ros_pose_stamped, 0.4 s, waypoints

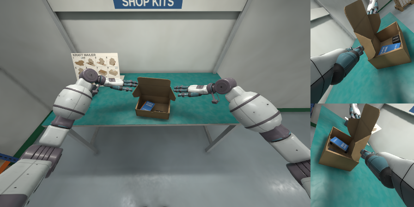R 713 -246 914, 19 8 -98, 56 81 17, 36, tips 72 128 92, 38 178 119, 6 190 126. L 785 248 917, 22 -14 -97, -36 91 -21, 35, tips 72 -128 91, 37 -177 119, 6 -189 126. Base. Head 0 48. Camera 188 0 1456, 67 0 -74, 0 -100 0
right_pose: {position: {x: 0.7135, y: -0.2458, z: 0.9139}, orientation: {x: 0.302, y: 0.948, z: 0.067, w: 0.078}}
right_gripper: {position: 0.0358}
right_thumb: {thumb_x: 0.0723, thumb_y: 0.1279, thumb_z: 0.0917}
right_index: {index_x: 0.0375, index_y: 0.1782, index_z: 0.1189}
right_middle: {middle_x: 0.0060, middle_y: 0.1899, middle_z: 0.1257}
left_pose: {position: {x: 0.7852, y: 0.2480, z: 0.9165}, orientation: {x: -0.195, y: 0.972, z: -0.090, w: 0.096}}
left_gripper: {position: 0.0351}
left_thumb: {thumb_x: 0.0722, thumb_y: -0.1280, thumb_z: 0.0915}
left_index: {index_x: 0.0374, index_y: -0.1775, index_z: 0.1189}
left_middle: {middle_x: 0.0064, middle_y: -0.1894, middle_z: 0.1255}
base: {forward: 0.0000, left: 0.0000, turn_left: 0.000}
head: {pan: 0.000, tilt: 0.836}

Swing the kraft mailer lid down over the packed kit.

right_pose: {position: {x: 0.7311, y: -0.2184, z: 0.9240}, orientation: {x: 0.288, y: 0.954, z: 0.057, w: 0.065}}
right_gripper: {position: 0.0355}
right_thumb: {thumb_x: 0.0722, thumb_y: 0.1278, thumb_z: 0.0918}
right_index: {index_x: 0.0375, index_y: 0.1795, index_z: 0.1177}
left_pose: {position: {x: 0.7935, y: 0.2183, z: 0.9297}, orientation: {x: -0.149, y: 0.985, z: -0.064, w: 0.060}}
left_thumb: {thumb_x: 0.0728, thumb_y: -0.1281, thumb_z: 0.0915}
left_middle: {middle_x: 0.0062, middle_y: -0.1893, middle_z: 0.1261}
base: {forward: -0.0002, left: 0.0000, turn_left: 0.000}
head: {pan: 0.000, tilt: 0.834}
